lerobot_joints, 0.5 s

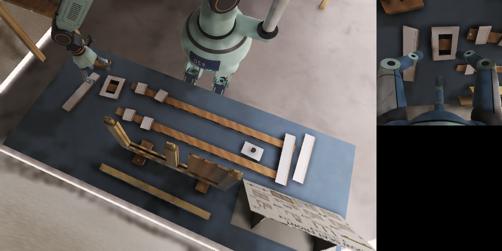R joints 52 51 87 8 46 -126, 315 -425 139, -7 11 -99, 38 92 8, 74, tips 0 -45 147, 39 23 147, -38 22 147. Torso joints 301. Base. Camera 742 167 1026, -36 -12 -92, -38 92 3
{"j1.pos": 52.1, "j2.pos": 50.7, "j3.pos": 87.0, "j4.pos": 8.0, "j5.pos": 46.4, "j6.pos": -125.9, "grip.pos": 52, "thumb_x.pos": 0.0, "thumb_y.pos": -45.1, "thumb_z.pos": 146.6, "index_x.pos": 38.8, "index_y.pos": 22.6, "index_z.pos": 146.6, "middle_x.pos": -38.4, "middle_y.pos": 22.2, "middle_z.pos": 146.7, "t1.pos": 300.5, "forward.pos": 0.0, "left.pos": 0.0, "turn_left.pos": 0.0}

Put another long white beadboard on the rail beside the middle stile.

{"j1.pos": 55.3, "j2.pos": 63.3, "j3.pos": 68.7, "j4.pos": 8.0, "j5.pos": 45.5, "j6.pos": -143.0, "grip.pos": 52, "thumb_x.pos": 0.0, "thumb_y.pos": -45.2, "thumb_z.pos": 146.6, "index_x.pos": 39.1, "index_y.pos": 22.2, "index_z.pos": 146.7, "middle_x.pos": -37.9, "middle_y.pos": 22.4, "middle_z.pos": 146.3, "t1.pos": 300.6, "forward.pos": 0.0, "left.pos": -0.2, "turn_left.pos": 0.0}
